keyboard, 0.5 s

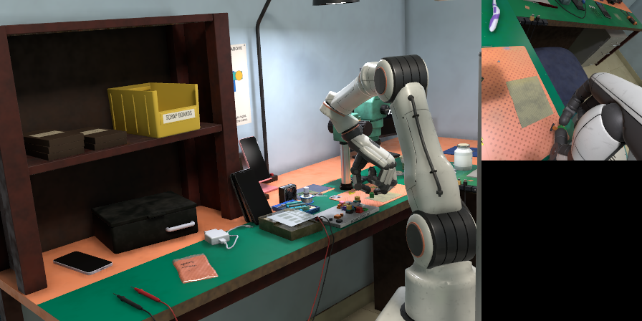R 358 528 1704, -15 99 5, 95 16 -25, 0, tips 24 52 155, 26 80 157, 9 62 94, -14 58 84, -30 58 76. Camera 560, -2 22 97, 100 8 0

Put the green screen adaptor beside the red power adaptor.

> a17 r17 s33 q24 middle 0 2 -2 ring 0 1 -2 little -1 1 -2
